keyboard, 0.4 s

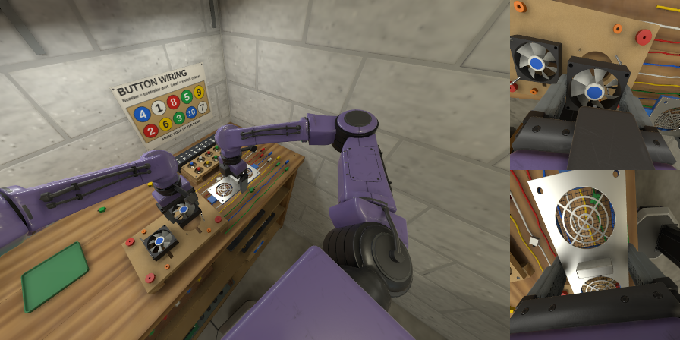R -78 514 423, 0 100 0, 74 0 -68, 87. L -240 507 298, 0 100 0, 68 0 74, 79. Base. Camera 630, 0 72 69, 100 0 0

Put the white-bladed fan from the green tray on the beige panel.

R> x10 L> f15 w1 x10
